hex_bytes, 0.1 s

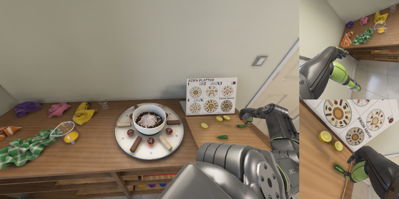R 652 537 461, 26 96 0, 0 0 100, 16, tips 15 25 125, 16 69 126, 6 44 74, -10 40 66, -21 39 59. L -511 145 -161, 0 100 0, 64 0 -77, 96, tips 15 12 123, 21 -106 124, 4 -106 125, -13 -107 122, -28 -104 102. Base. Head -40 37. Camera 614, 0 60 80, 100 0 0

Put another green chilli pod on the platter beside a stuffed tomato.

7FB7FA824800800800D5A800800800800800800800800800800800800800800800800800800800800800000800800800800800800800800800800800800800800800800800800800800
